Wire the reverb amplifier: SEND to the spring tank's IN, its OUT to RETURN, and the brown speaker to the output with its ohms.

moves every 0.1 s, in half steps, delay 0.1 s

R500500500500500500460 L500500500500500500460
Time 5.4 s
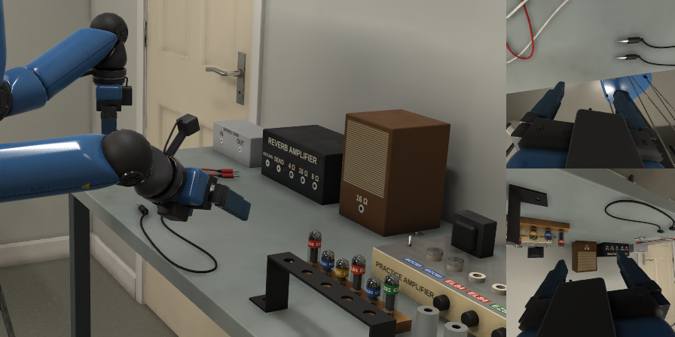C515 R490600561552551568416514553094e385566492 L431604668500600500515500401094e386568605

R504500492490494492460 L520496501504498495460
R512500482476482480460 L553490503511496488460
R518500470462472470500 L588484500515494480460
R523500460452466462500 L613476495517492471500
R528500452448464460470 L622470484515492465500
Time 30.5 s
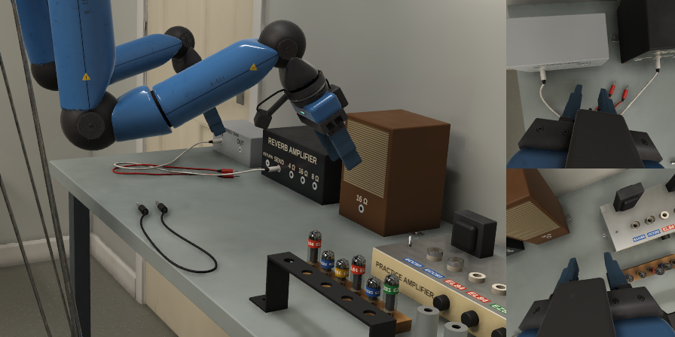C515 R543587593551584518533500406050e439568572 L485611738544590509519500402032e400566680

L519542449500514493500
L508528473
hold
hold
hold
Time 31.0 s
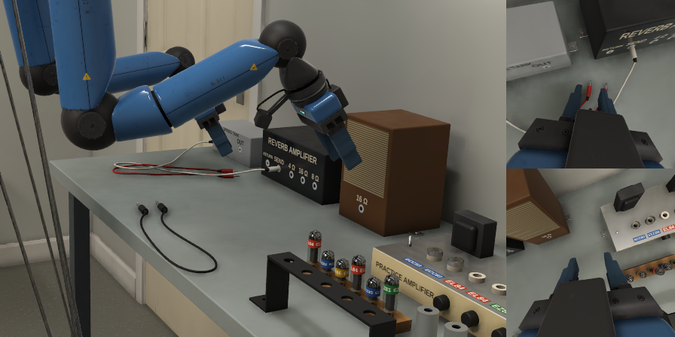C515 R543587593551584518533500406050e439568572 L490618725550587504507500400032e396567675

L502514501
L502530501
L500540500
L500544500
L500534500
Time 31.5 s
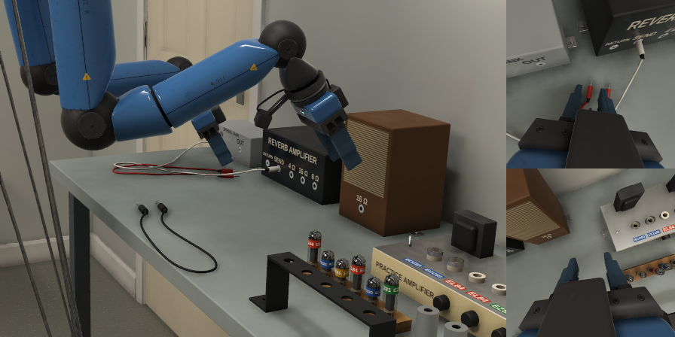C515 R543587593551584518533500406050e439568572 L490625725550587503507500400032e397567676

L500518500501500498468
L500508500
hold
hold
L500500500
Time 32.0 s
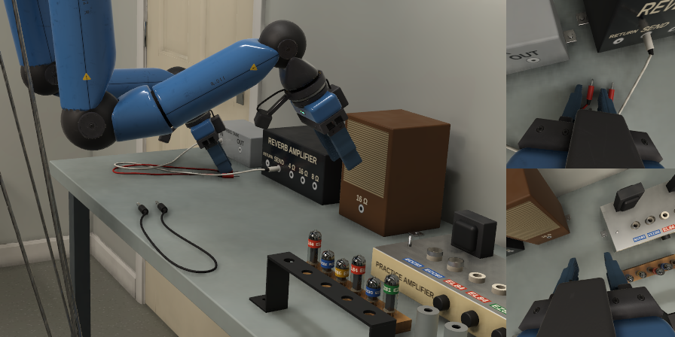C515 R543587593551584518533500406050e439568572 L490629725550586504507500400025e397567676

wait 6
L502502501
hold
hold
hold
L498478503
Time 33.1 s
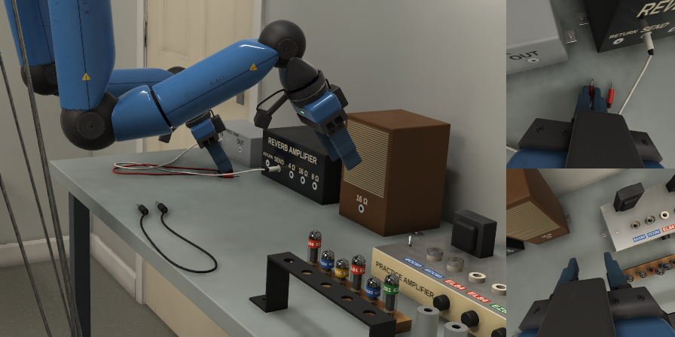C515 R542587593551584518533500406050e439568572 L490629725550586504507500400009e397567676

L496452509500496500500
L486428522499482502500
L477418538499468502500
L475428556500456500500
L481448568500450500500
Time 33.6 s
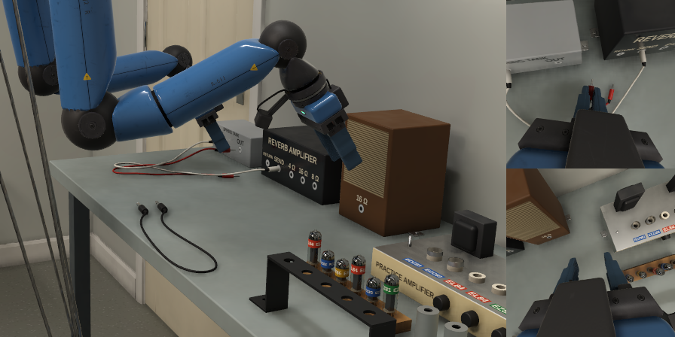C515 R543587593551584518533500406050e439568572 L487615730549587510520500402009e395567675

L500472563500460500500
L518492549500478500500
L518498526
L507498508502498501500
hold
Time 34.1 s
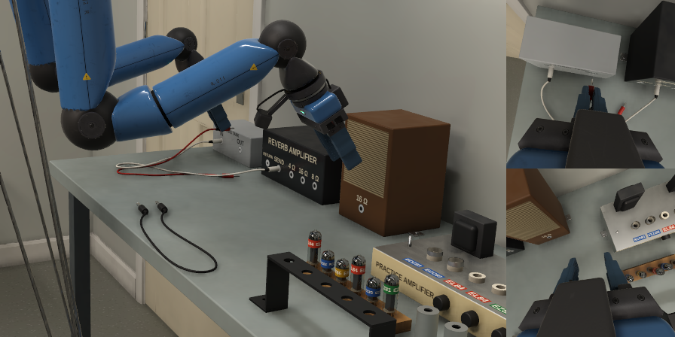C515 R543587593551584518533500406050e439568572 L488608744544587523547499412009e400566680

hold
hold
hold
L500516500
L498532499
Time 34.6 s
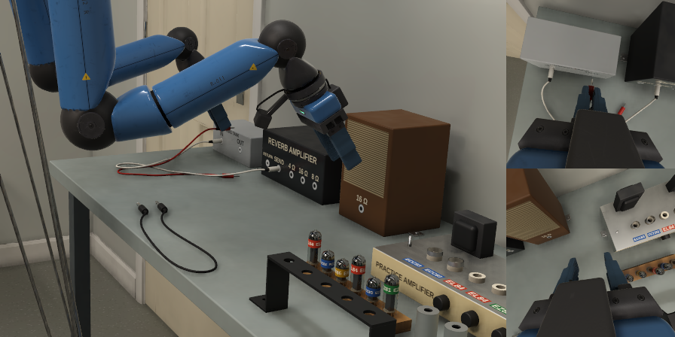C515 R542587593551584518533500406050e439568572 L488608744544587524548500412009e400566680

L498548499
L500554500
L508546503
L514532508
L514516508
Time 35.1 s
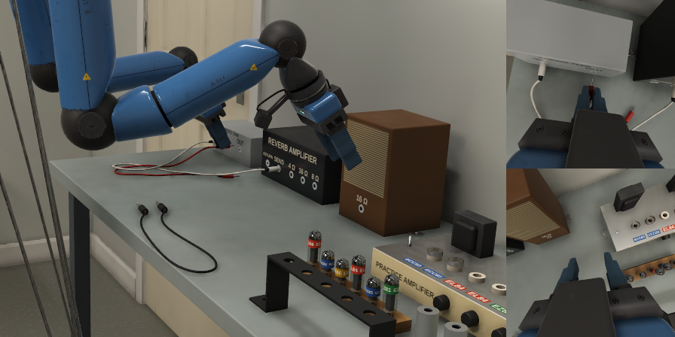C515 R543587593551584518533500406050e439568572 L488620744544587524548500412009e401566680

L512504507
L512498507
L514498508
L516498509
L520498510
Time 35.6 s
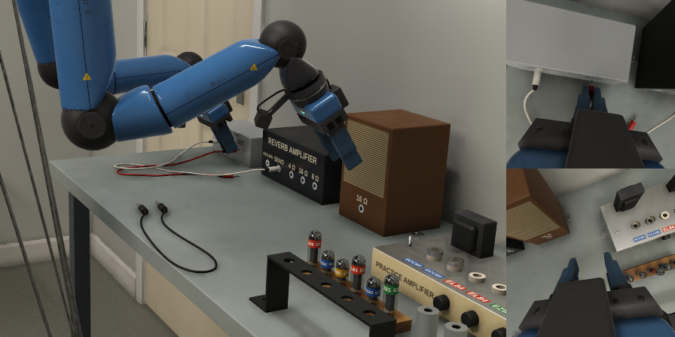C515 R543587593551584518533500406050e439568572 L492622746544587524547500412009e404565683

L525498514
L526496515
L525496517
hold
hold
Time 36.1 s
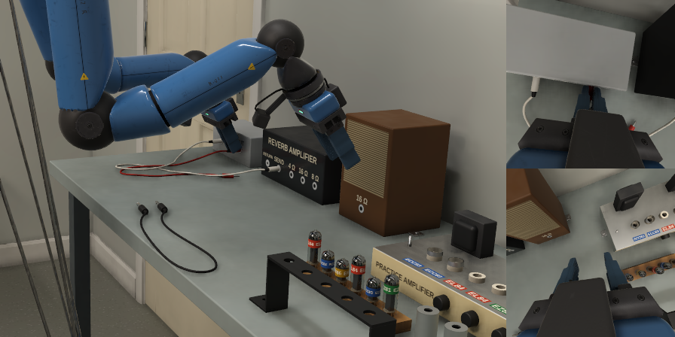C515 R542586593552584518533500406050e439568572 L494622748542588522548500412009e408563685

L508498506
L500500500503498492518
L498502499
L498502499501500498500
hold
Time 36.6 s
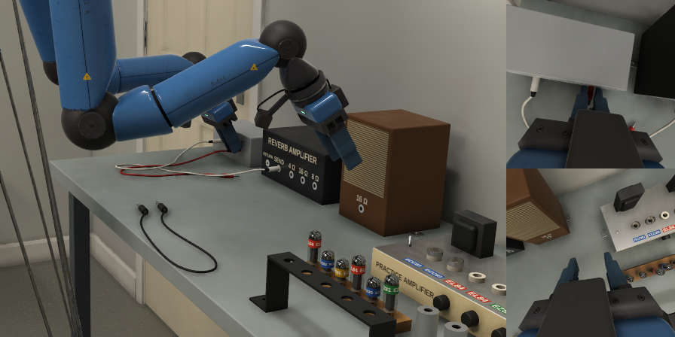C515 R543587593551584518533500406050e439568572 L495622748544587524548500412022e406564684

hold
hold
hold
hold
hold
L485476486500500500505
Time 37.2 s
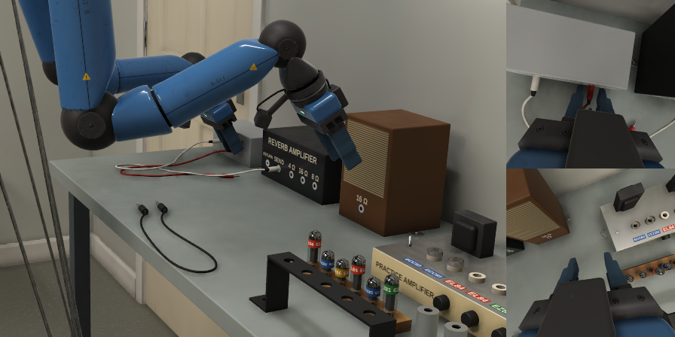C515 R543587593551584518533500406050e439568572 L494622748544587524548500412027e406564684

L470454467500502500500
L468446436500510500500
L477448408500520500500
L498474390500542500500
L513506387500558500500
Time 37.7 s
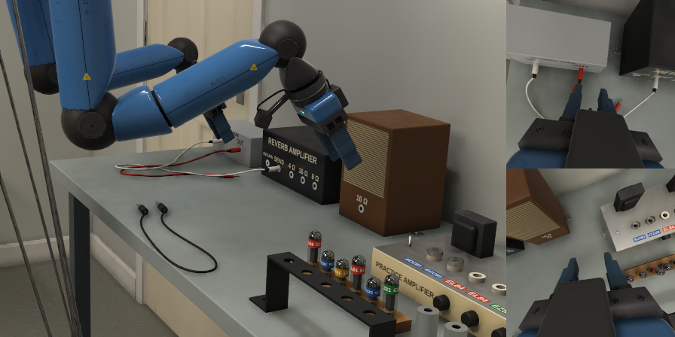C515 R542587593551584518533500406050e439568572 L488611735545587521541500409032e397567676

L516534416498548499500
L511546448498530499500
L505530476500514500500
L500510493
hold
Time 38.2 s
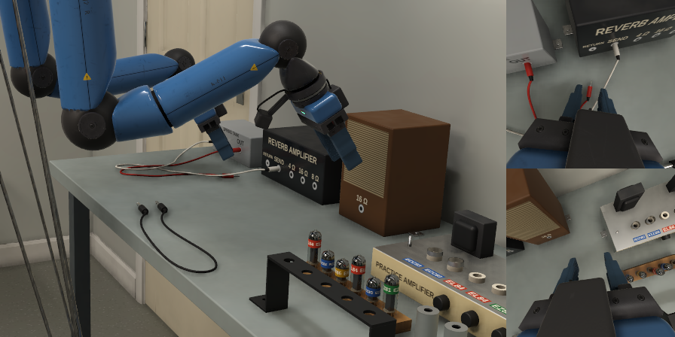C515 R543587593551584518533500406050e439568572 L491618715550587504508500400032e393568672

hold
hold
hold
L500514500500502500483
L500530500
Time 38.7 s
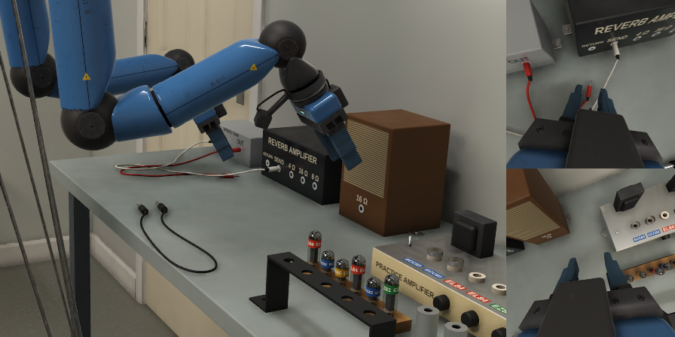C515 R543587593551584518533500406050e439568572 L491618715550587504508500400032e393568672

L500542500
L500544500
L500534500
L500520500
L500508500
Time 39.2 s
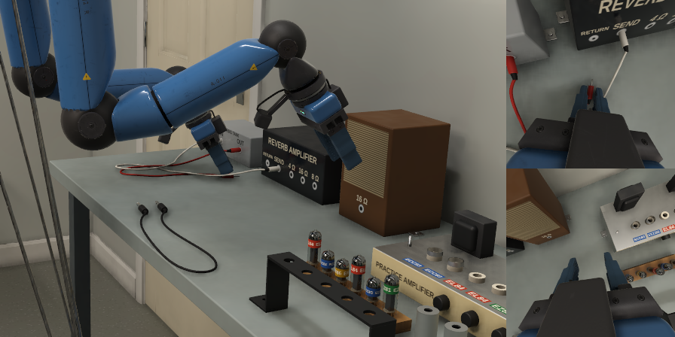C515 R543587593551584518533500406050e439568572 L491628715550587503507500400015e394568672

hold
hold
L500500500500500500485
hold
hold
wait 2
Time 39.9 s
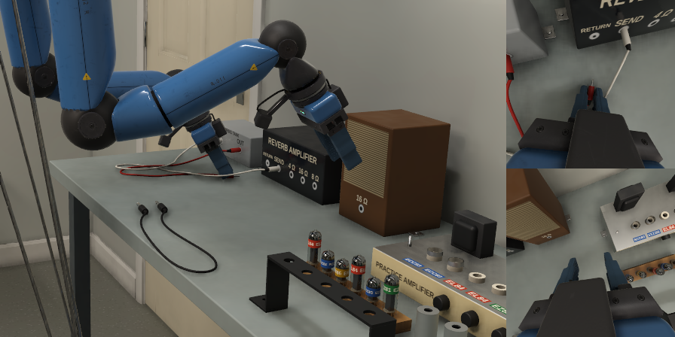C515 R543587593551584518533500406050e439568572 L491629715550586503507500400010e394568672

hold
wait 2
L500476497
L502450497500494500500
L509426494500480500500
L517414488499466502500
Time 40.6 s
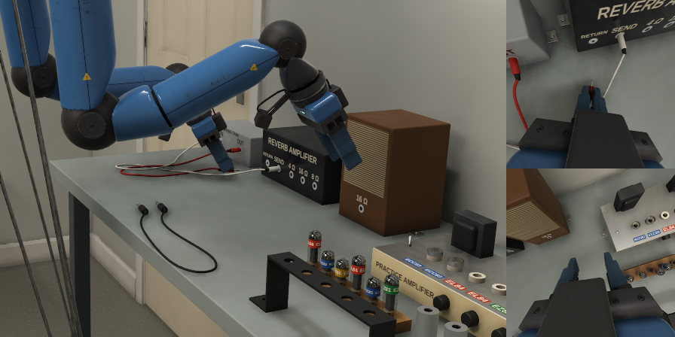C515 R543587593551584518533500406050e439568572 L491624715550586504508500400009e393568672

L530426487499454502500
L543448493500450500500
L550474503498462499500
L547492511498480499500
L527498511500492500500
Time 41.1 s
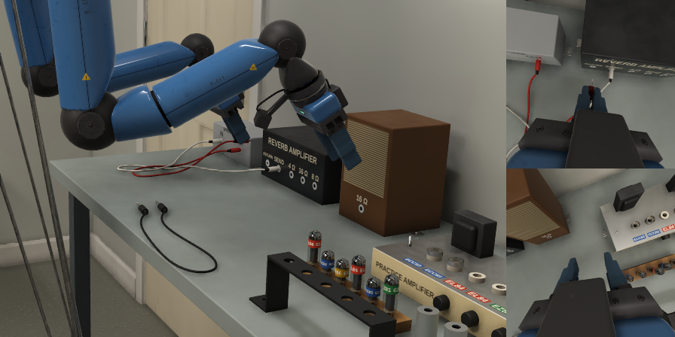C515 R542587593551584518533500406050e439568572 L500608713545587522545500410009e400567672

hold
hold
hold
hold
hold
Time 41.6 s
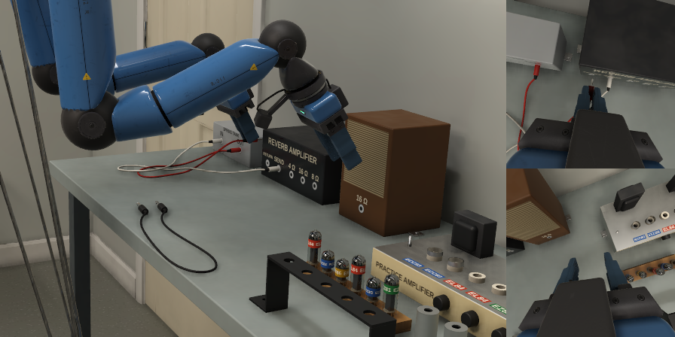C515 R542587593551584518533500406050e439568572 L504607714544587523548500412009e403566673

L500516500
L498534499
L498548499
L502556501
L509548504
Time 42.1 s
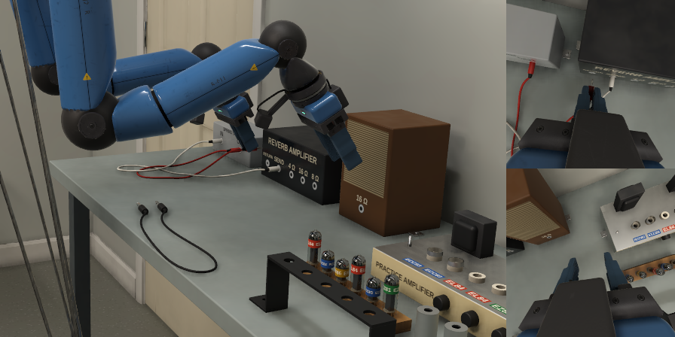C515 R543587593551584518533500406050e439568572 L504614714544587523548500412009e403566673

L515532506
L514516508
L514504508
L514498508
L512498507
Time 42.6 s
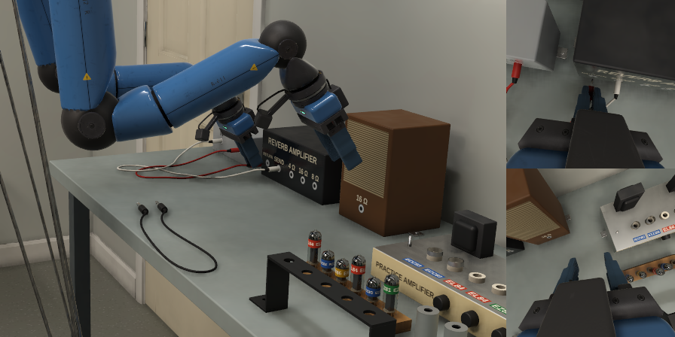C515 R543587593551584518533500406050e439568572 L507622716544587523548500412009e406565675

L516498509
L520498510
L523498512
L525496514
L523496512
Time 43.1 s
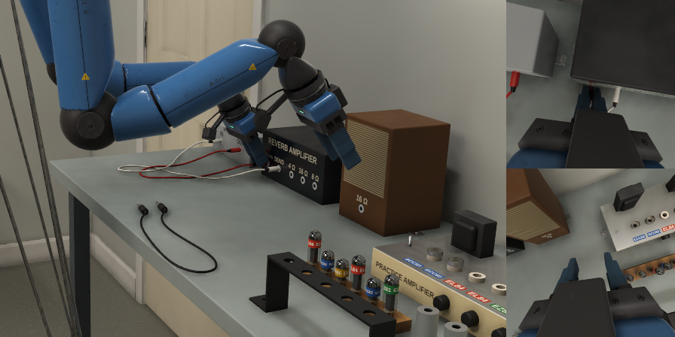C515 R542586593552584518533500406050e439568572 L510622718543587523548500412009e411564677

L519496512
hold
hold
L509498504
L498500499504500495518
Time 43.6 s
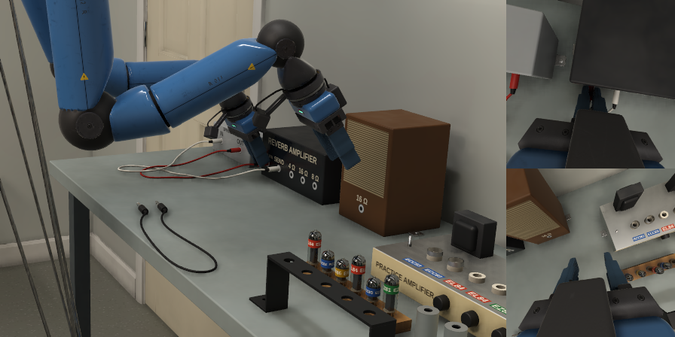C515 R542586593552584518533500406050e439568572 L511622718542588522548500412009e412563677

L497500498
hold
hold
hold
hold
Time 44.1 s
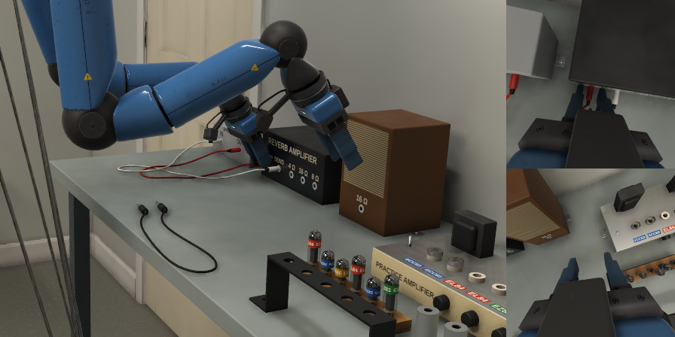C515 R543587593551584518533500406050e440568572 L511622718543587524548500412027e410564676

hold
hold
R473510519500496500482 L481478496500500500505
R441520541500488500500 L459456494500498500500
R414524558499474502500 L434440505500496497500
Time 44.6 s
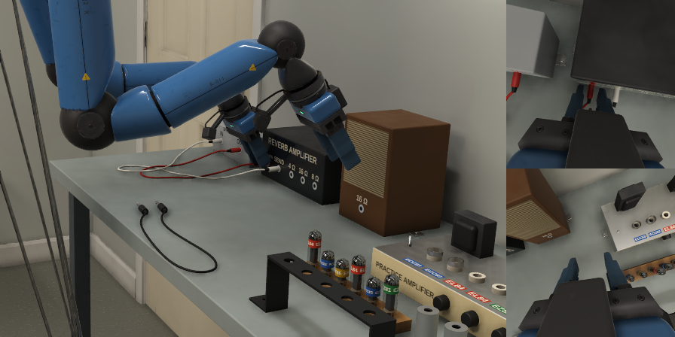C515 R541588595551584519534500406050e437568572 L509620718543587524548500412027e408565675

R397526570499460502500 L416430522501494496500
R391528575499448502500 L410434540502492497500
R391530578499438504500 L413440552502490497500
R394530578496432505500 L417446560502488497500
R394530578496428505500 L419450564502488497500
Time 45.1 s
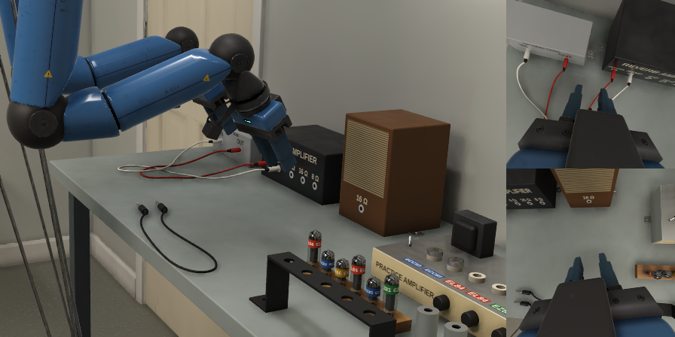C515 R513595614539585535568500427032e419567565 L487603725545585527553499415032e393568671

R392530576498424503500 L416450564503490500500
R390530572498422503500 L416450562503492500500
R391532571496422502500 L429454551
R393536569496424502500 L445466536
R395542569496426502500 L470482520
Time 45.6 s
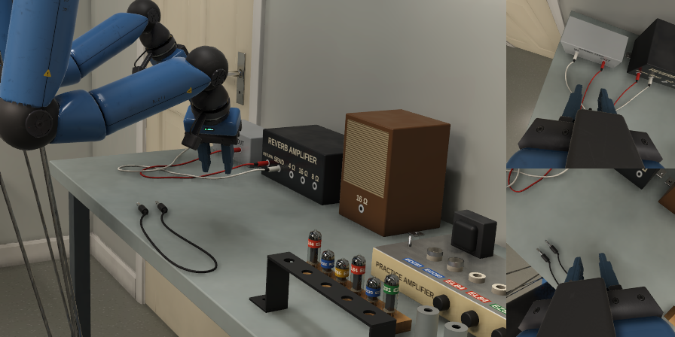C515 R484604634506588548599499488032e418566559 L466589741544584532559500420032e387568669

R402550564497434500500 L492494507
R421552551497454500500
R445548536500474500500
R471530518
hold
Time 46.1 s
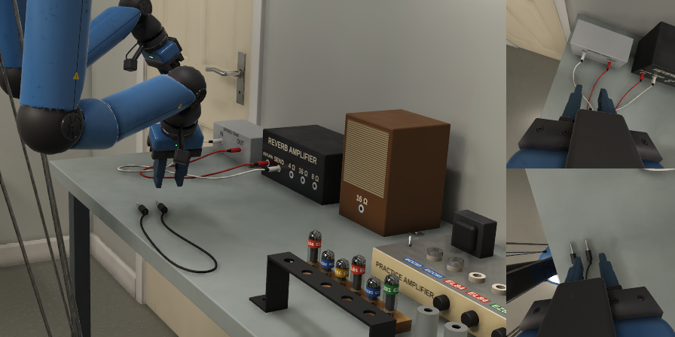C515 R461617649483589542593500538032e426567558 L462587744544584532560500420032e387568670

hold
hold
hold
hold
R500500503
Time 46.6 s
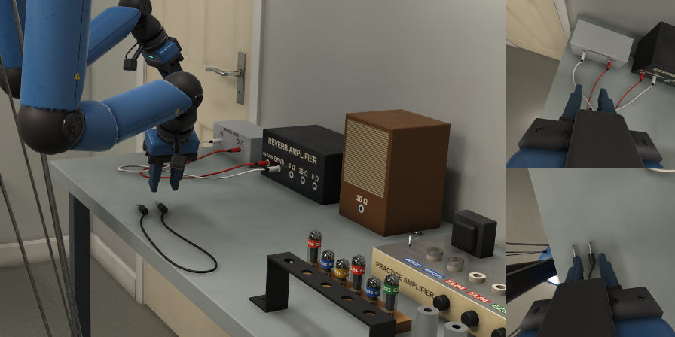C515 R460618650483589542592500538032e426567558 L462587744544584533560500420032e387568670

R500500503
hold
hold
R500514500499498502500 L500500500
R499530502
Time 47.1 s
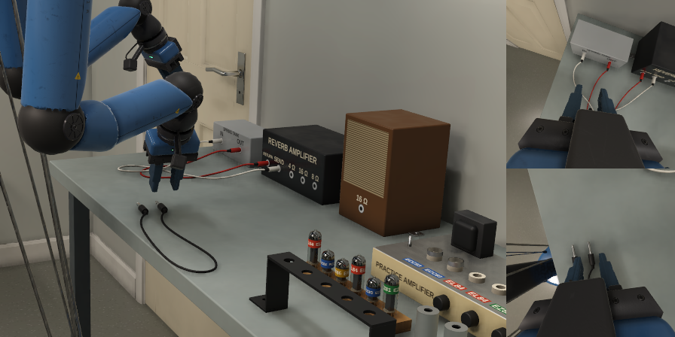C515 R460619650483589542592500539032e426567558 L462587744544584533560500420032e387568670

R499540502
R500544500
R500534500
R500520500501500498468
hold
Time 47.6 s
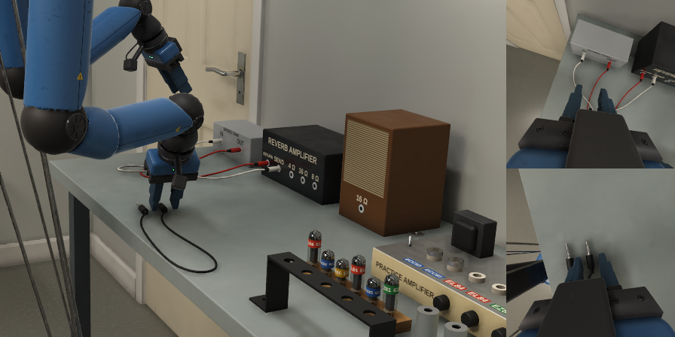C515 R460628651482589542592500539032e427567560 L462587744544584533560500420032e387568670

R500504500
hold
hold
hold
hold
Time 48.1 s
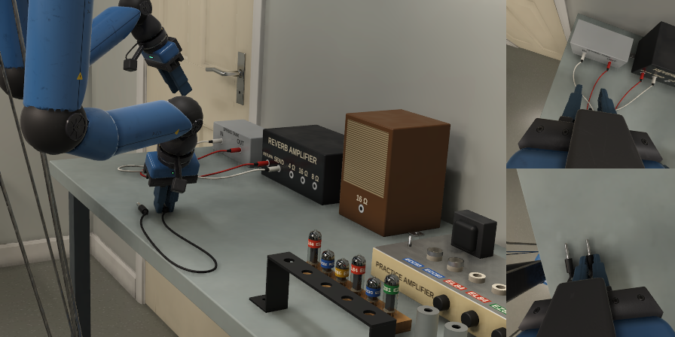C515 R460629651482589542592500539012e427567559 L462587744544584533560500420032e387568670

hold
hold
hold
R498498499
hold
R498500499
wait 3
R510472497500504500500
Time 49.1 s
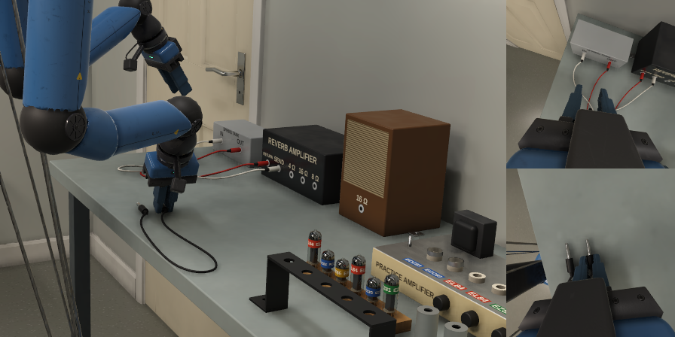C515 R460629650482589542592500539012e427567559 L462587744544584533560500420032e387568670

R525442494500512500500
R552432487500528500500
R582434482500544500500
R601444476497556500500
R610454473498562499500
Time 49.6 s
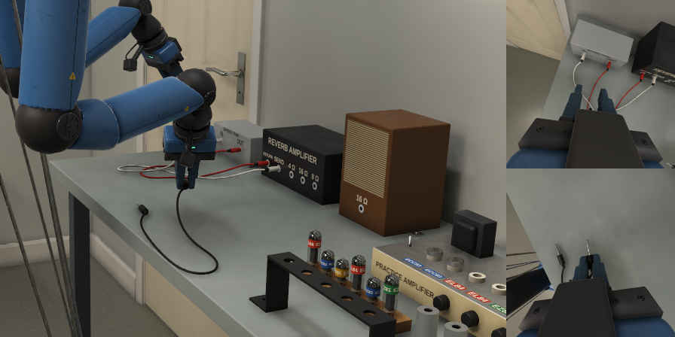C515 R474614647493589545599500514012e425567560 L462587744544584533560500420032e387568670

R613464473500564500500
R616472472500564500500
R618478474498564499500
R616482472498566499500
R619484472498566499500
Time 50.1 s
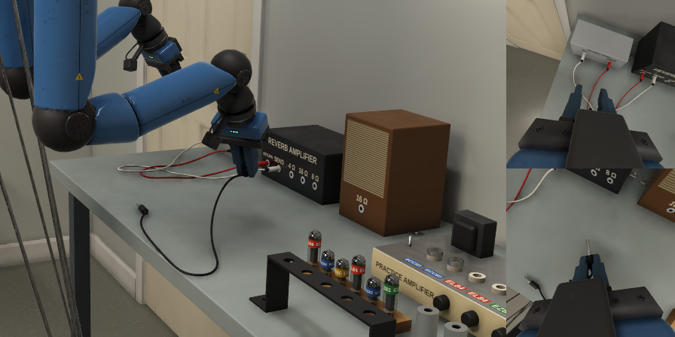C515 R505606639519589541590501456012e429568567 L462587744544584533560500420032e387568670

R621488473498562499500
R621490476498560499500
R617494481500554497500
R597498491500538497500
R573500500500522500500
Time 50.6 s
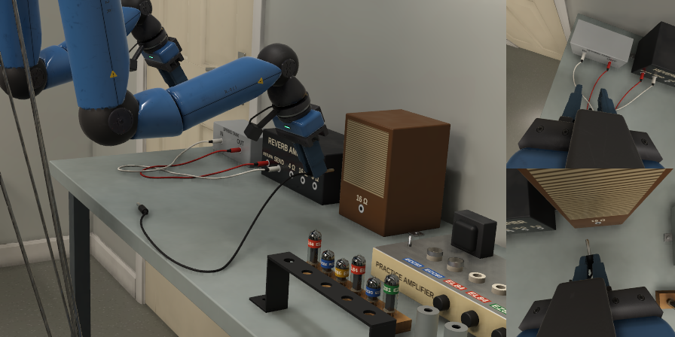C515 R537603632538589524554500416012e445568577 L462587744544584533560500420032e387568670

R539500502500510500500
R512498501
hold
hold
hold
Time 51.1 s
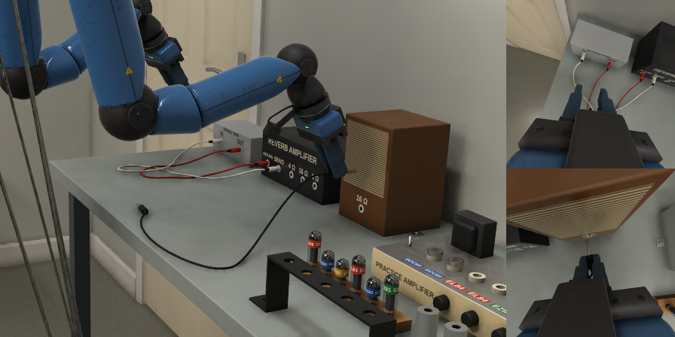C515 R544603632540589522548500412012e452566581 L462587744544584533560500420032e387568670

hold
R500514500
R500530500
R498544499
R498552499
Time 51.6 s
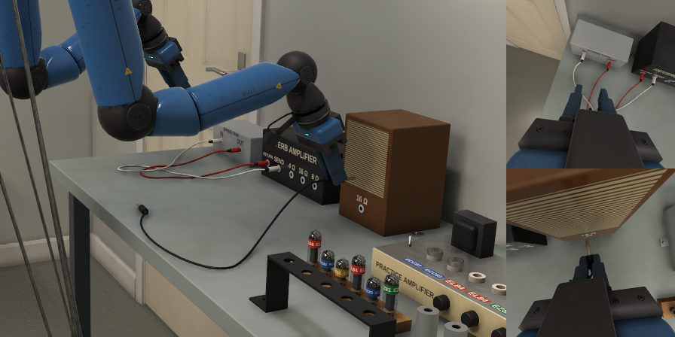C515 R544608633540589522548500412012e452566581 L462587744544584533560500420032e387568670

R500558500
R503556502
R509542504
R514526508
R514512508
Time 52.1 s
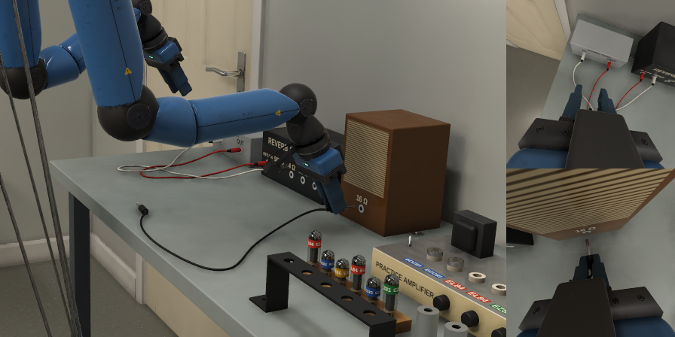C515 R545621633540589522548500412012e452566581 L462587744544584533560500420032e387568670

R512504507
R512498507
R514498508
R518500509
R524498515
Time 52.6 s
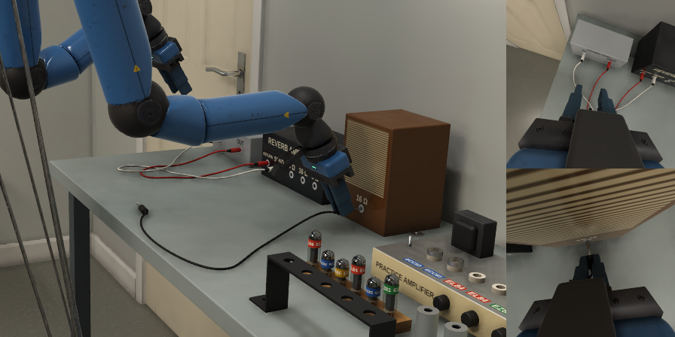C515 R549622635540589521548500412012e456565583 L462587744544584533560500420032e387568670

R525498516
R525498516
R528498516
R531496518
hold
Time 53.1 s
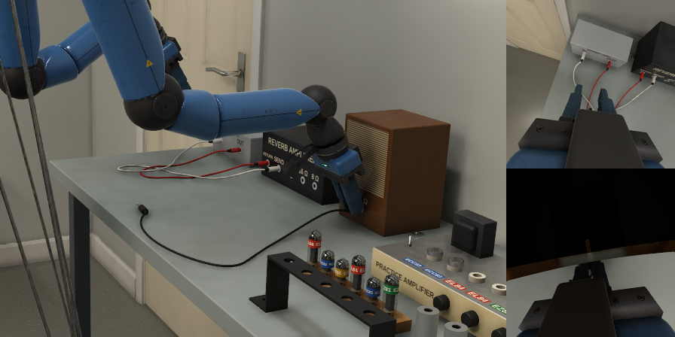C515 R554622638539590521548500412012e462563587 L461587743544584533560500420032e387568670

R519496512
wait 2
R508498506
R500500500502500497515
R497500500
R497500500
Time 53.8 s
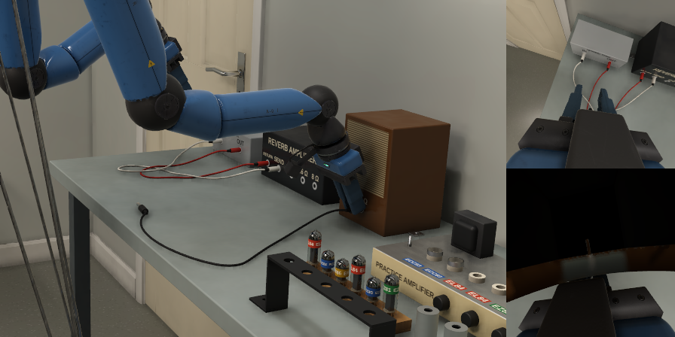C515 R554622638539590521548500412012e462563587 L462587744544584533560500420032e387568670

hold
hold
hold
hold
hold
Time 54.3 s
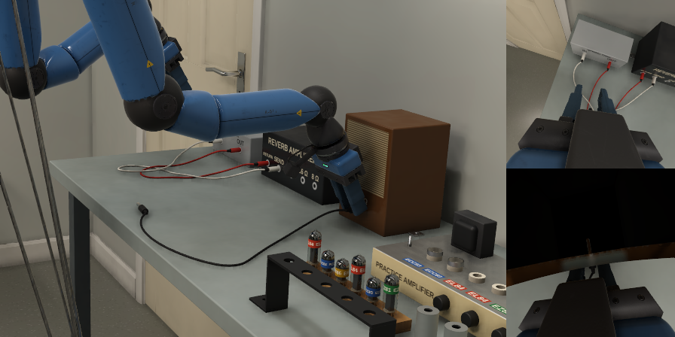C515 R554622638539589522548500412027e462563586 L462587744544584533560500420032e387568670

hold
R472480494500498500505
R440460490500494500500
R406456492500478500500
R381460498500462500500
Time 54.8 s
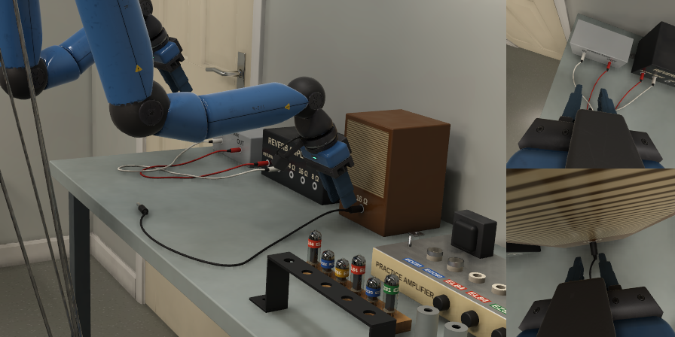C515 R546617637539589523552500414032e456565584 L462587744544584533560500420032e387568670

R368470506500450500500
R366478512500442500500
R365486513500436500500
R364492515500434500500
R360496517502432501500
